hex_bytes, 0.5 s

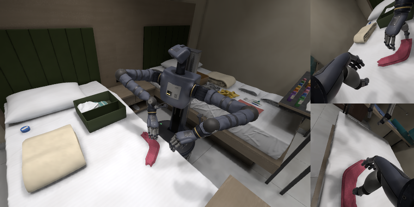R 48 747 732, 0 100 -2, 19 -2 -98, 80, tips 15 -1 124, 21 94 126, 4 94 125, -12 95 122, -28 96 106. L 167 636 532, -17 98 -1, 98 17 3, 40, tips 15 -19 124, 21 -75 125, 4 -74 125, -12 -75 121, -27 -77 109. Base. Camera 1437, 4 56 83, 100 -7 0

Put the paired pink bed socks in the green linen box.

87C88F8608047FE7B82B38008008008008008008008008008008008008008008007FA805801800800800953800800800800800800800800800800800800800800800800800800
